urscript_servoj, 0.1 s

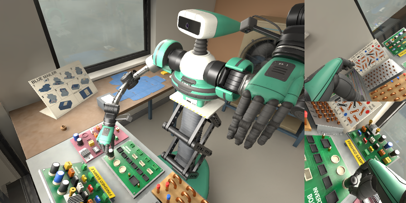R joints 41 41 -49 98 45 -59 13, 530 -128 61, 0 0 -100, 86 51 0, 14, tips 15 27 124, 15 68 126, 6 44 68, -10 41 61, -21 40 55. L joints 116 70 -61 92 85 -105 20, 439 387 540, 0 0 -100, -100 0 0, 96, tips 15 12 123, 21 -106 124, 4 -106 125, -13 -107 122, -28 -104 102. Torso joints 308. Base. Camera 775 449 783, -56 -60 -57, -73 69 0
servoj([0.7157, 0.7095, -0.8630, 1.7155, 0.7888, -1.0297, 0.2276]) # right
rq_move(218) # right
set_thumb([0.015, 0.027, 0.124]) # right
set_index([0.015, 0.068, 0.126]) # right
set_middle([0.006, 0.044, 0.068]) # right
set_ring([-0.010, 0.041, 0.061]) # right
set_little([-0.021, 0.040, 0.055]) # right
servoj([2.0173, 1.2156, -1.0571, 1.6063, 1.4874, -1.8391, 0.3576]) # left
rq_move(0) # left
set_thumb([0.015, 0.012, 0.123]) # left
set_index([0.021, -0.106, 0.124]) # left
set_middle([0.004, -0.106, 0.125]) # left
set_ring([-0.013, -0.107, 0.122]) # left
set_little([-0.028, -0.104, 0.102]) # left
set_torso([0.308])
set_base([0.000, 0.000, 0.0000])

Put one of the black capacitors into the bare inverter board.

servoj([0.7050, 0.7173, -0.8553, 1.7164, 0.7988, -1.0072, 0.2217]) # right
rq_move(254) # right
set_thumb([0.015, 0.031, 0.123]) # right
set_index([0.016, 0.064, 0.125]) # right
set_middle([0.006, 0.044, 0.069]) # right
set_little([-0.021, 0.041, 0.055]) # right
servoj([2.0178, 1.2147, -1.0572, 1.6068, 1.4870, -1.8397, 0.3587]) # left
